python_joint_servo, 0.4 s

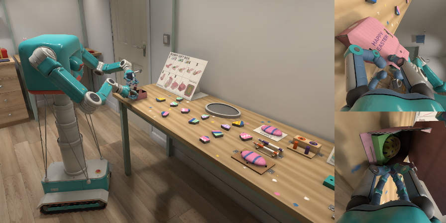R joints 43 25 -67 106 -5 -63 111, 494 -2 37, 78 36 -51, 63 -48 61, 0, tips 0 -7 122, 8 0 123, 0 7 123, -8 0 123. L joints 29 33 -29 103 -98 54 -10, 476 68 103, 24 -87 -43, 59 -22 78, 7, tips 0 1 123, 19 0 91, 0 -20 91, -19 0 90. Torso joints 434. Base. Camera 514 -1501 615, 12 90 -42, 99 -13 1
right.servo_j([0.756, 0.435, -1.173, 1.850, -0.083, -1.107, 1.939])
right.gripper.move(0.000)
right.move_thumb(0.000, -0.007, 0.122)
right.move_index(0.008, 0.000, 0.123)
right.move_middle(0.000, 0.007, 0.123)
right.move_ring(-0.008, 0.000, 0.123)
left.servo_j([0.508, 0.573, -0.498, 1.793, -1.715, 0.935, -0.168])
left.gripper.move(0.007)
left.move_thumb(0.000, 0.001, 0.123)
left.move_index(0.019, 0.000, 0.091)
left.move_middle(0.000, -0.020, 0.091)
left.move_ring(-0.019, 0.000, 0.090)
torso.move(0.434)
base.move(0.000, 0.000, 0.000)

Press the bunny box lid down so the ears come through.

right.servo_j([0.756, 0.433, -1.173, 1.849, -0.084, -1.108, 1.939])
right.move_thumb(0.000, 0.004, 0.116)
right.move_index(-0.011, 0.000, 0.112)
right.move_middle(0.001, -0.011, 0.111)
right.move_ring(0.008, 0.000, 0.113)
left.servo_j([0.499, 0.578, -0.524, 1.833, -1.808, 0.920, -0.099])
left.gripper.move(0.006)
left.move_thumb(0.000, 0.000, 0.123)
left.move_ring(-0.020, 0.000, 0.091)
